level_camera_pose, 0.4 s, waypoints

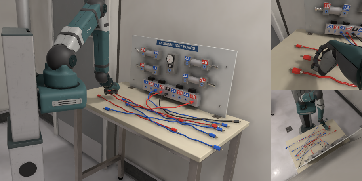R -133 519 1502, -30 81 50, 85 0 52, 0, tips 19 34 106, 21 50 108, 6 43 70. Base. Camera 1396, 2 31 95, 100 -5 0
R467630626470581550585500552000t500500500i500500500m500500500 B500500500

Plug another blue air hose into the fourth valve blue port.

R475622642470582549586500552000t499509495i500491494m500501499
